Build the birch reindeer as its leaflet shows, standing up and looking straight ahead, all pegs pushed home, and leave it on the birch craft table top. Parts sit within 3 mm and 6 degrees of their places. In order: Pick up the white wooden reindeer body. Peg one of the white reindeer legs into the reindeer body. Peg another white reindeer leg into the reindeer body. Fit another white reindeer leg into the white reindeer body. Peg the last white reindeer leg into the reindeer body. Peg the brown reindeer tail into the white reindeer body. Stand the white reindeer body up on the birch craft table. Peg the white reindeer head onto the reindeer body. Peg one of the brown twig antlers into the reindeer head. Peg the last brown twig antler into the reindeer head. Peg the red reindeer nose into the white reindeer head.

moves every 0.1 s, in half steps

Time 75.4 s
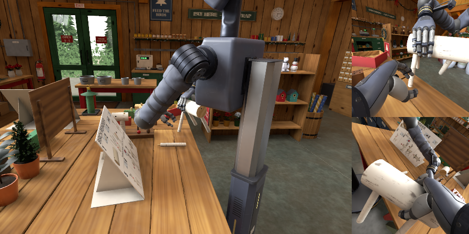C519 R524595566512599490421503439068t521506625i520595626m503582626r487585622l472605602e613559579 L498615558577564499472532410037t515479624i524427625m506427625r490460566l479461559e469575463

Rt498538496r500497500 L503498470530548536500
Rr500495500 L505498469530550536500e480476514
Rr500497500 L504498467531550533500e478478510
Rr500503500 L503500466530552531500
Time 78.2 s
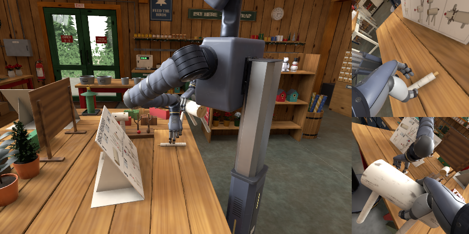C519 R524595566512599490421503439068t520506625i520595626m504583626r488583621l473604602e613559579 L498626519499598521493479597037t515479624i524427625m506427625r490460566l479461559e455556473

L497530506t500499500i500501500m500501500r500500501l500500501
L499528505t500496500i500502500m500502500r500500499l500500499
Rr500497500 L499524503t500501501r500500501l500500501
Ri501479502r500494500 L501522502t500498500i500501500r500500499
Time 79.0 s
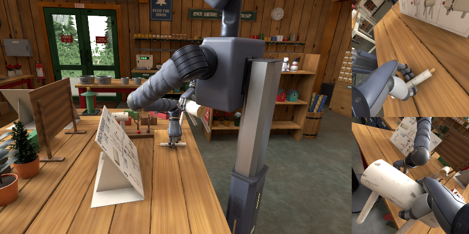C519 R524595566512599490421503439068t520506625i520595626m504583626r488586622l473604602e613559579 L497634520498598520492480598029t515475624i524431625m506431625r490460566l479461559e459559474

Rr500496500 Li500504500
Rr500494500 Lt500495500i500504500m500505500
Rr500497500 Lt500494500i500506500m500506500
Rr500503500 Lm500505500
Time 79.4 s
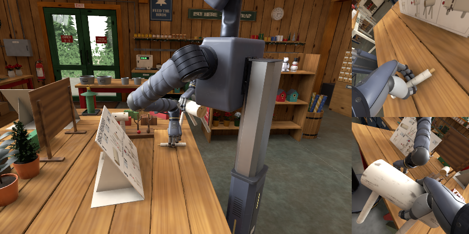C519 R524595566512599489421503439068t520506625i520595626m504583626r488583622l473604602e613559579 L497634520498598520492480598020t515471625i524436625m506436626r490460566l478461560e459559474

Lt499500500i500505500m500501500
Lt500496499i500501500m500502499
Rm500487496r500496500 Lt500491497i499502499m500504498r500500498l501500498
Lt501488497i499502499r500500497
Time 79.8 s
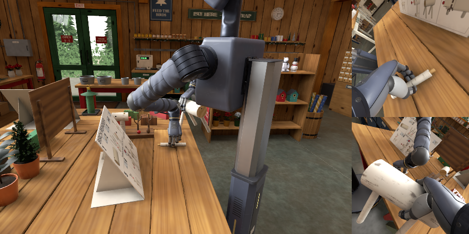C519 R524595566512599489421503439068t520506625i520595626m503583626r488585622l473604602e613559579 L497634520498598520492480598018t515470625i524438626m506437626r490460566l479461559e459559474

Li499504499m500505498r500500497l501500497
Rr500503500 Lr500500497
Lm500506498r500500497l501500498
Lr500500497l500500498
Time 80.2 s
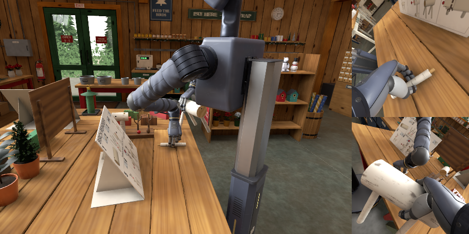C519 R524595566512599489421503439068t520506625i520595626m503583626r488586622l473604602e613559579 L497634520498598520492480598017t515469625i523438626m507437626r490460562l479461556e459559474

Rr500496500 L500496500
L500476500r500499497l500500498
L501456497505502501500
Rr500503500 L502458496516508504500r500499497l500499498
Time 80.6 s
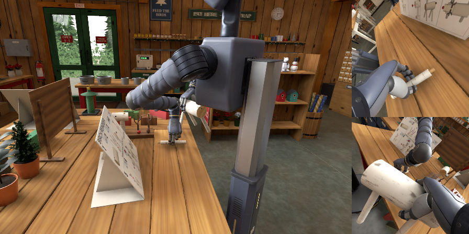C519 R524595567512599489421503439068t520506625i520595626m503583626r488583622l473604602e613559579 L497629521498598522493478597017t515469625i523437626m507438626r490459559l479461554e457557474

L501472495528514509500
L500486493541522515500
R496494498r500496499 L502496492550526517500r500499499l500499499
R479486496498504497500 L502498492554528517500
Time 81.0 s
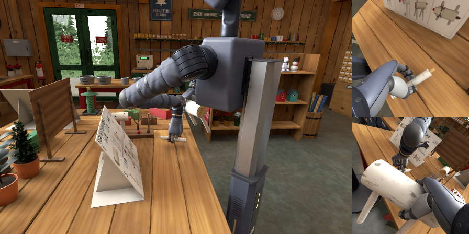C519 R524595566512599489421503439068t520506625i520595626m503583626r488585622l473604602e613559579 L497625521494587550511451587017t515469625i523437626m507438626r490459557l478459552e451554467

R458478495498510492500r500498500l500497502 L499496494554530517500
R448474494499512491500i501478502r500503500 L488492495551532516500r499499499l500499499
R448474494501510490500 L480488498550532517500
R448474494501510490500 L474482499549534520500
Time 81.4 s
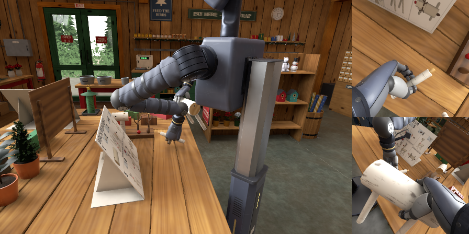C519 R516592565516598488417507444068t520506625i520595626m503582626r488585621l472605602e601562581 L496623521498564577534428560017t515469625i523437626m507438626r490458556l478458551e445553457

R449474493501510490500i501479502r500497500 L468476500547536521500
R451474492504510491500r500495500 L458472504547538521500
R449474493506510490500r500497500 L452470505546538524500
R448474491507512491500r500503500 L455472506544538527500e482490413
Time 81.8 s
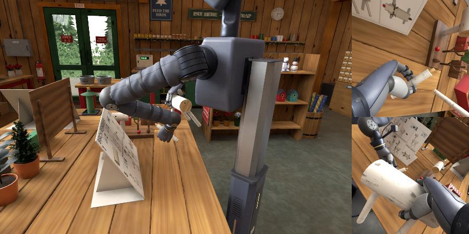C519 R505587564523597489414515451068t520506625i520595626m503582626r488584621l472605602e586562583 L489617522514533593557421520017t515469625i523437626m507438626r490458556l478458551e439548443

R448474491507512491500 L462476506542538528500e491500417
R451474492509510492500 L472480507542536531500e500508428
R455474494509510492500r500496500 L482486508539534535500e510520443
R472482496r500494500 L492492510539532539500e513522467
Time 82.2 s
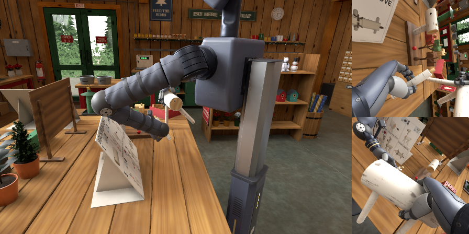C519 R492582562529595494411525461068t520506625i520595626m503583626r488586621l472605602e572559583 L482611524539508592575440473017t515469625i523437626m507438626r490458556l478458551e439550427

Rr500497500 L502498511538530540500e511522496
Rr500503500 L512502512537528543500e511524514
L520504514535526544500e512524528
L524504516531522537500
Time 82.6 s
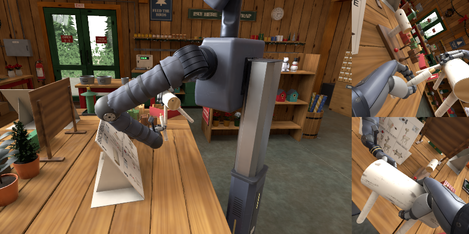C519 R491581562530595494411525461068t520506625i520595626m503583626r488586621l472605602e570559583 L485611526557500582580477444017t515469625i523437626m507438626r490458556l478458551e441554429

Rr500496500 L527506521526518529500
L531506528518512522500
L534506534510508513500
Rr500503500 L537508539505504504500
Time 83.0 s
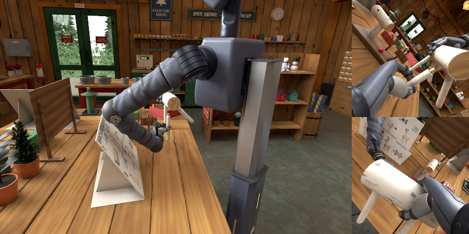C519 R491581562530595494411525461068t520506625i520595626m503582626r488584622l472605602e570559583 L491612532566500575575499434017t515469625i523437626m507438626r490458556l478458551e445560438

L537510539501500502500
L523506524
Rr500496500
Rr500494500
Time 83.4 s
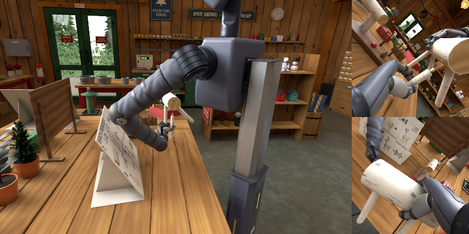C519 R491581562529595494411525461068t520506625i520595626m503583626r488586622l472605602e570559583 L497614538566500575575500434017t515469625i523437626m507438626r490458556l478458551e448563442

Rr500497500l501496502
Rr500503500
hold
R500508500 L502502499
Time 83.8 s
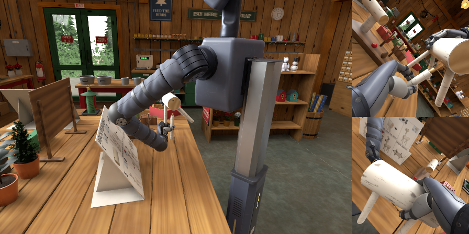C519 R491581562529595494411525461068t520506625i520595626m503583625r488586622l473603603e570559583 L496614538566500575575500434017t515469625i523437626m507438626r490458556l478458551e448563442

R502528499t500537496i501478502r500497500l500499501 L502508499
R503538498r500495500 L502512499502500499500
R502532499498502501500 L500512500
R502518499r500503500l500496502 L502510499
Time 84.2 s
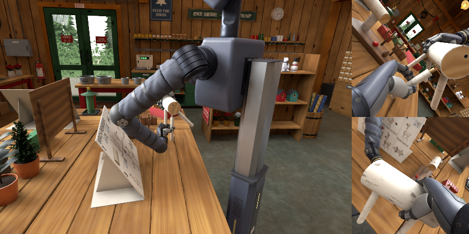C519 R491589562529595493411525462068t520506625i520595626m503583625r488583622l473605602e573562581 L496616538566499575575500434017t515469625i523437626m507438626r490458556l478458551e449564443

R502504499 L502506499501500502500
hold
R499494498t501537496i500478502m501486496r500496500l499499501 L501498497
hold
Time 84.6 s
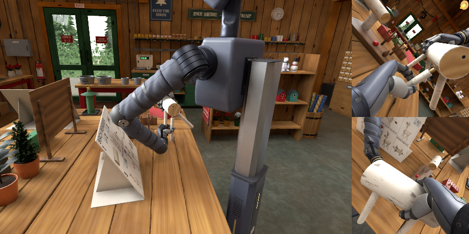C519 R492590562529595493411524462068t520507625i520595626m503583625r488586622l473603603e573563581 L496617538566499575575501434017t515469625i523437626m507438626r490458556l478458551e449565443

hold
R502496499r500503500l500496502
R502498499499500498500 L500500500
R502502499
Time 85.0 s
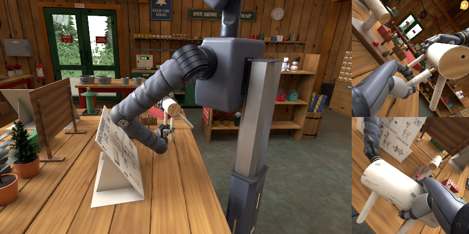C519 R492591562529595493411525462068t521507625i520596626m503583625r488586622l473602603e573563581 L496617538566499575575501434017t515469625i523437626m507438626r490458556l478458551e449565443

R501504497r500496500l500500501
R501506497
R500506500
R500502500t498537496r500503500l501496502
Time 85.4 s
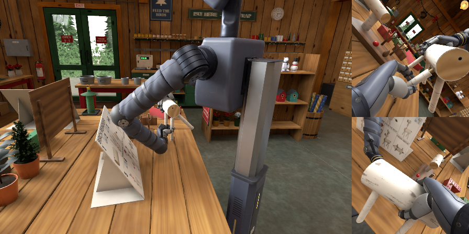C519 R492593562530595493411525462068t522506625i520595626m504582625r488583622l472605602e574563580 L496617538566499575575501434017t515469625i523437626m507438626r490458556l478458551e449565443

hold
hold
R499504498500498500500m500487496r500497500l501496502 L501500497
R500512500503496501500r500494499
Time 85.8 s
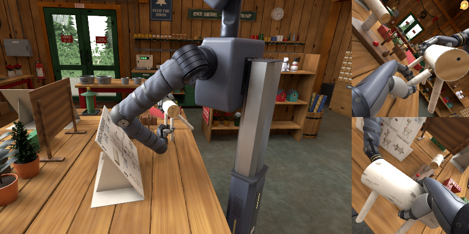C519 R492593562530595493411525462068t522506625i520595626m504582625r488586622l473604603e574564580 L496617538566499575575501434017t515469625i523437626m507438626r490458556l478458551e449565443

R502516499508496505500t497538496r500496500
R502514496513496506500r500503500 L502500499
R504518495519494505500
R506528494521494504500t496538497i502479502l500498501
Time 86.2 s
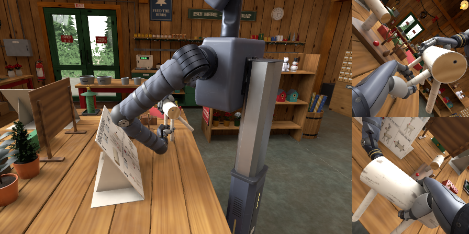C519 R491596562525597503411524461068t522505625i520595626m503582625r488585622l473600604e575564580 L496617538566499575575501434017t515469625i523437626m507438626r490458556l478458551e450565443

R508538493522494506500r500498500l500498501
R509544495521494504500i500480502m501488498r500496500l499497502
R509544495513496499500
Rr500501500l499498501 Le497494506
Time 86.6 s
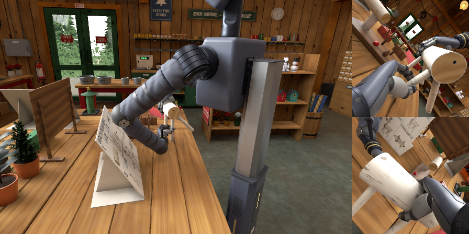C519 R491596562520597515411524462070t519503625i519594626m504581625r488584622l473598606e576564580 L497617537566499575575501434017t515469625i523437626m507437626r490458556l478458551e450565443

R510542497
hold
Rm500489497r500498500
R510546497 Lt502491498i500505498m499506498r500499500
hold
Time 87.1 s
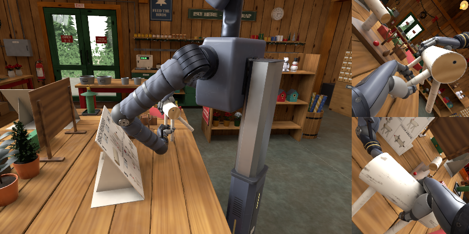C519 R491596562520597515411524462070t518503625i519594626m504581625r488585622l472597606e577564580 L497617537566499575575501434017t515469625i524437625m506437626r490457556l478458551e449565444

R510546497 L498500504
Rt500541497r500500499
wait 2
R506526499502498496500
R503506501501498497500
R498492501502500499500
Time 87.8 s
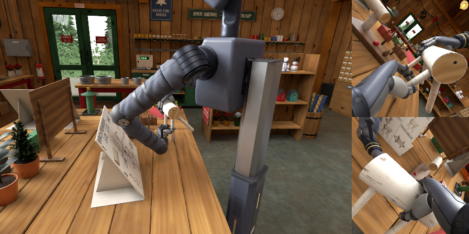C519 R491596562520597514411524462070t518504625i519594626m504582625r488586621l472597606e577564580 L497617538566499575575501434017t516470625i524438625m506438626r490457556l478458551e449565444

R498480501503500501500
R502480499m500488497r500497501
R502486499
hold
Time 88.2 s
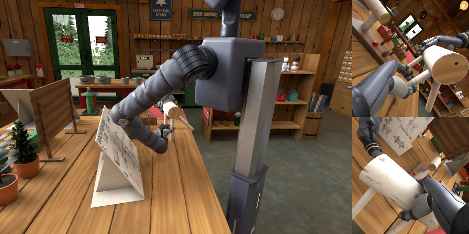C519 R491594562520597516411525463070t519504625i520595626m504582625r488585622l472598606e576564580 L496616538566499575575501434017t516470625i524438625m506438626r490457556l478458551e449564444

hold
Lt501492498i500503499m500504498
Lt500497500i500501500m500501500
Rt498540497 Lt500501500i500499500m500499500
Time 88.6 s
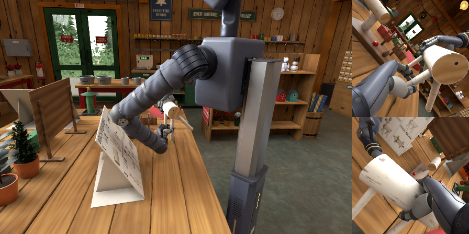C519 R491594562520597516411525463070t519504625i520595626m504582625r488585622l472598606e576564580 L496617538566499575575501434018t516470625i525437625m506436626r490457556l478458551e449564444

Lt500503500i500498500m500498500
Lt500503500i500498500
hold
Lm500500499
hold
Lt500504500i500497500m499497500
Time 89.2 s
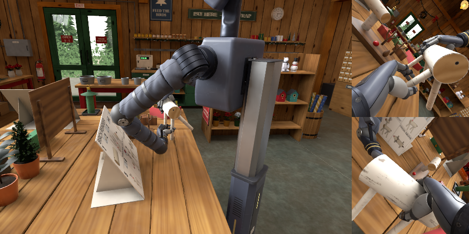C519 R491594563520597516411525462070t518503625i520595626m504582625r488585622l472598606e576563581 L496617538566499575575501434024t516473625i525434626m506434626r490457556l478458551e449565444

Lt500503500i499497500m499497500r500501502l500500503
Lm500498500r500502506l501502505
Lt499500499i499500500r500501504l501503506
Lt499502499i500498500m501498499r500502506l500501503
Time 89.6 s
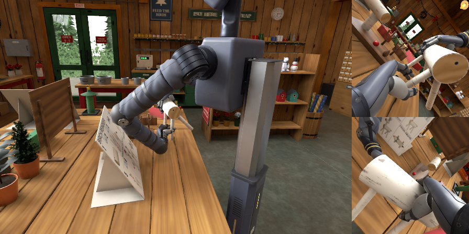C519 R491594563520597516411525463070t518503625i520595626m504582625r488585622l472598606e576563581 L496617538566499575575501434029t515475625i524432626m506431626r490458561l478460556e449565444

Lr500501505l500500502
Ll500500502
Lr500500502
Lt500502500i500497500m500497500r500500501
Ll501500501
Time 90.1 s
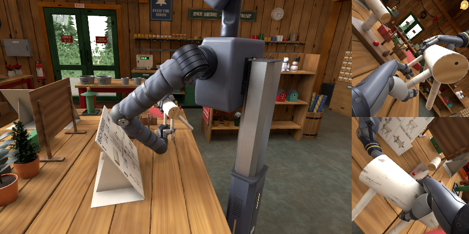C519 R491594562520597516411525463070t518503625i520595626m504582625r488585622l472598606e576564581 L496617538566499575575501434034t515478624i524429626m507429625r490460566l478460558e449565444

Lt500502500
hold
L498500497l500501501
L483500480
Ri499479502r501498499 L469498463
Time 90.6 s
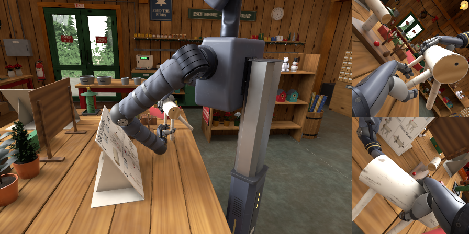C519 R491594563520597516411525463070t518503625i520595626m504582625r488585622l472598606e576564581 L495617536566499575575501434038t515479624i524427626m507427625r490460566l478461560e449564442

L461496461501496497500
R502488496497500499500 L459488471504490491500t500503500i500497500m500497500
R516458500494504506500m501488497r501500500l499497501 L458470495511474475500
R532424502489508513500 L458454520521458460500
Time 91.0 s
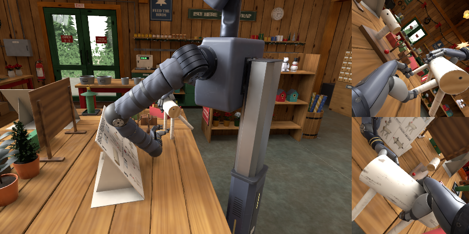C519 R491593562520597515410524463070t518504625i519595626m504582625r488585621l472598606e578563581 L486615531561494579579498439040t515481624i524425626m507425625r490460566l478461560e447563436

R540412502489510516500t500540497r500499500l499499501 L464452533523452445500e534542506
R542410501489510516500r499496500l500489504 L472460535525456432500e541544518
R538410501489508513500 L481480527525470420500e542542520
R535410500491506512500i499479502r500498500 L490500518527486412500
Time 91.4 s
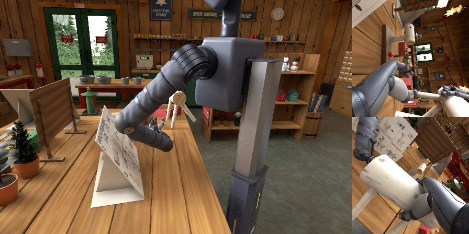C519 R500572563506600506405508469070t519503625i519595626m504582625r488584621l471593608e587558585 L477604538517456588585461464043t515482624i524424626m507424625r490460566l478461560e455572438

R534412499492504514500i500478502r500502500l501494502 L494510510529494411500
R537412499494504513500 L498512508530498408500
R539412500495504512500t497541497r500501500 L501512509530500408500
R539412500495502512500i500479502r500497500 L502510508531500410500e514512501
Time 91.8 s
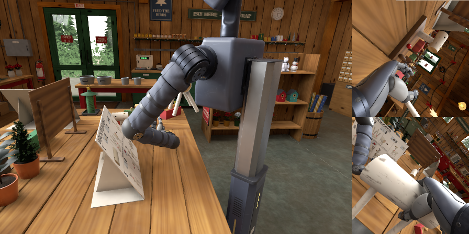C519 R507555563497600502404498471070t520503625i518595626m504582625r488586621l471593608e594552589 L474606540482439577551427454043t515482624i524424626m507424625r490460566l478461560e461577439

R537412499495500512500 L500508507531500410500e509508499
R534412499497500511500t496541496r500499500l502495502 L497508506531498410500e510508494
R534410499499502510500r500502500e504468514 L495506508532494412500e512510493
R534416499498500508500 L496502509533492413500e514510492
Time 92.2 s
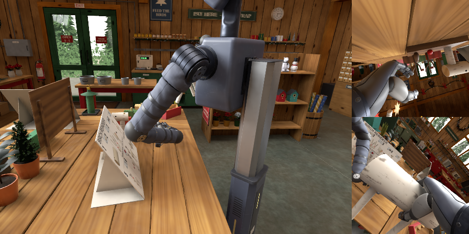C519 R516534563486599501405487472070t519503625i518595626m504582625r488585622l471595607e597545592 L472608542435452559493426433043t515482624i524424626m507424625r490460566l478461560e464579438

R521448499t495541496r500499500l502499500 L496500509534488415500e514512492
R507480500498500501500r500496500 L493500509535484417500e517512493
L492500510536480419500e520514495
Rt498540497i500479502m502488497r500499500l501491503 L490498511536476419500e521514497
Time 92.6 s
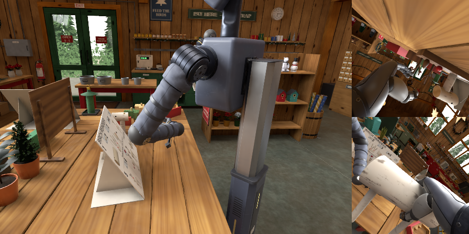C519 R518528563484599501405485472070t516504625i518595626m504582625r488585622l473596606e597542593 L470610543411484544467457416043t515482624i524424626m507424625r490460566l478461560e468582436

Rr500501500l500490503 L489496509534472420500e522514498
L487494510532468421500
Ri500478501r500499500l500495502 L484494509532464421500
Rr500497500l500498501 L484494509531462422500
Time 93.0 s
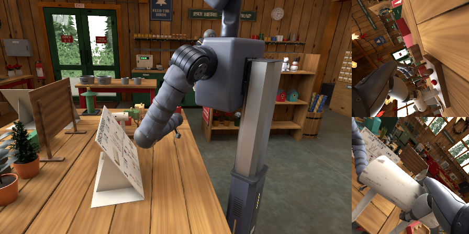C519 R518528563484599501405485472070t516503625i518594626m505582626r488586622l472593607e597542593 L466611545410538522479506402043t515482624i524424626m507424625r490460566l478461560e474586437

L480494509529458423500e529514513
Rt499541497i500482502r500499500l501493502 L478494510529454423500e528512520
L477496509526454422500
L476496507524454423500
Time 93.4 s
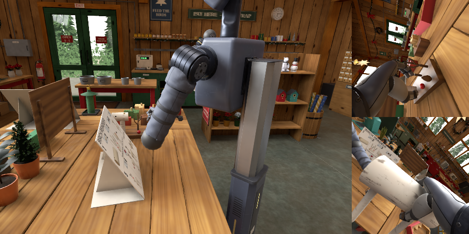C519 R518528563484599501405485472070t517503625i518594626m505582626r488585622l472593607e597542593 L463612547442581509524528407043t515482624i524424626m507424625r490460566l478461560e480589440

Rt500541496i500479501m500488497l500497501 L475498505524452423500e522506522
L474500504524452423500e484490516
L473500505524454423500e456478508
L473506505524456426500e468484500
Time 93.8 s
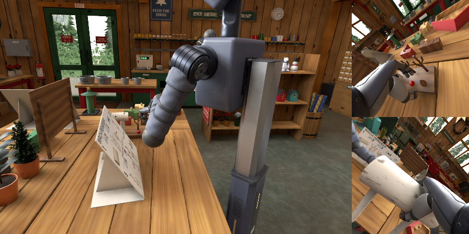C519 R518528563484599501405485472068t517504625i518592626m504582625r488585622l472593607e597542593 L459613548494599516568516429043t515482624i524424626m507424625r490460566l478461560e478587444

L485526506517466446500e491496501
L499540510510480469500e491496501
L505528509e490496499
hold
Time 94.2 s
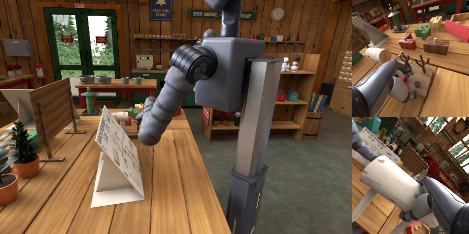C519 R518528563484599501405485472068t517504625i518592626m504582625r488585622l472593607e597542593 L458619551518595525582500443043t515482624i524424626m507424625r490460566l478461560e476586444

L501500497500500500500
hold
hold
hold
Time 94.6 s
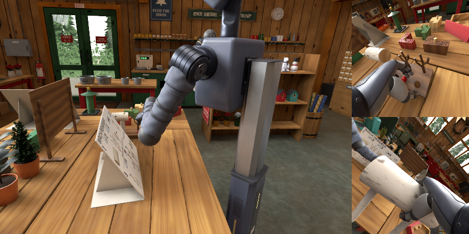C519 R518528563484599501405485472068t517504625i518592626m504582625r488585622l472593607e597542593 L458619550518595525582500443043t515482624i524424626m507424625r490460566l478461560e476586444

L501518506t501498500i500501500
L502536511t501494500i500504500m500502500r500500499l501499499
L506538510t500497500m500503500r500500501l501500500
Rt501540497i501482502l499496502 L507532508t500497500i500502500m500502500r501500500
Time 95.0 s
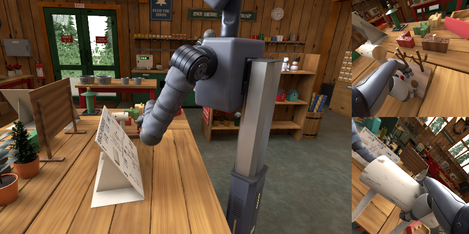C519 R518528563484599501405485472068t517504625i518592626m504582625r488585622l472593607e597542593 L459624552518595525582500443038t515479624i524426626m507425625r490460566l479461559e478587445

L504518502t500493499i500504499m500504499r500500498l500500498
Lt500501500i500501500m500502500r499500500l500500499
Ri500479501l501494502 Lr500500501l500500501
Rt498541496r499500500l501502499 Lt500499501i500503501m500502501r500500501l500500501
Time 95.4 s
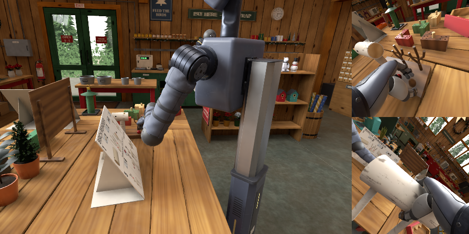C519 R518528563484599501405485472070t519503625i519594626m504582626r488585622l471595607e597542593 L459627553518595525582500443034t515477624i524429625m507428625r490460566l479461559e478587445

Rl501495502 Li500505500m500504500
Ri501482502l501494502 Lt500495500i500506500m500505500
Rt499540497r501499500l500501500 Lt500495500i500507500m500505500
Lt500495500i500506500m500505501
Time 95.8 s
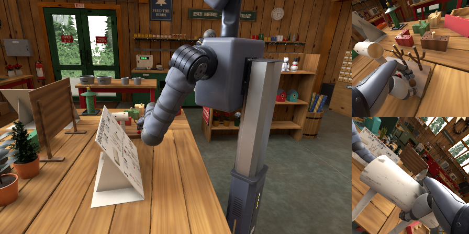C519 R518528563484599501405485472069t518504625i519593626m504582626r487585622l472595607e597542593 L459627553518595525582500443025t515474625i524434626m507432625r490460566l478461559e478587445

Ri500479502l500493503 Lt500495500i500507500m500505500
Rr500498500l500501499 Lt499500500i500502500m500505500
Li500501499m500506499
Rr500499500l501498501 Lt500493498i499504498m500502499
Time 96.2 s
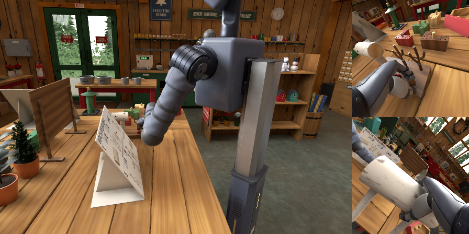C519 R518528563484599501405485472070t518503625i519594626m504582626r488585622l472599605e597542593 L459627553518595525582500443019t515472625i524439626m507438626r490460566l478461559e478587445

Rr500501500 Lt501487496i499506498m499502498r500500497l500500498
Ll501500497
Rr500499500l500499501 Lt501489498i499506499m500504499r500500497
Rr500496500 Lt501491498m500505498r500500497l501499497
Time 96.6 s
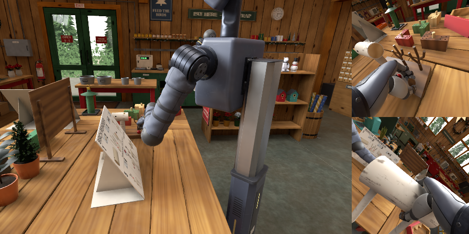C519 R518528563484599501405485472070t517503625i519594626m504582626r488586622l472599605e597542593 L459627553518595525582500443016t515469624i524439626m506437625r490460563l479461557e478587445

Lr500500497
Rt500541496r500499500l500498501 Lr500500497l500499498
Rr500502500 Lt501489497i498508497m500505498r500500497l500500498
Lt502483495i498510496m500508497l500500498
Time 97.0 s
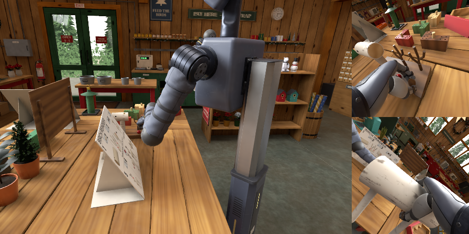C519 R518528563484599501405485472069t517504625i519595626m504582626r488586622l472599605e597542593 L459627553518595525582500443015t515469624i524440626m506438625r490460559l479460554e478587445

Rt500540497r500498500 Lt502482494i498511496r500499498l500499498
Rr500495499 Lr500499498l500499498
L500498500
Rr500502500 L500492500
